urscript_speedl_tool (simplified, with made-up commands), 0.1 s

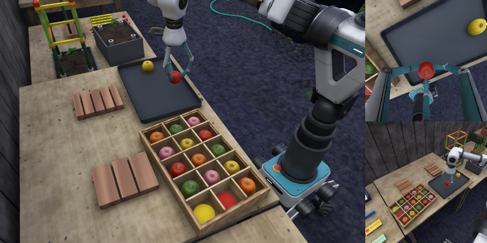R -26 622 874, 0 100 1, 53 0 85, 41, tips 0 -26 199, 24 15 199, -23 14 199. Base. Camera 736, 0 71 70, 100 -1 0

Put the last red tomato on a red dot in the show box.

speedl(in_tool([-0.201, -0.149, 0.000, 0.02, -0.02, 0.30]), a=5)
rq_move(217)
set_thumb([0.000, 0.000, 0.000])
set_index([0.000, 0.000, 0.000])
set_middle([0.000, 0.000, 0.000])
set_base([0.000, 0.000, 0.00])
